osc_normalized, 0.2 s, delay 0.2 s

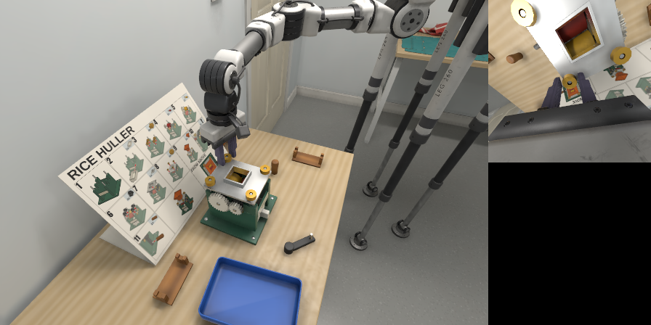R 842 235 157, -1 0 -100, 82 58 0, 32. Base. Camera 897 734 614, -14 -71 -69, -97 22 -2

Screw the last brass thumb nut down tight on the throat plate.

[0.000, 0.000, 0.000, 0.003, -0.006, 0.673, 0.42, 0.000, 0.000, 0.000]
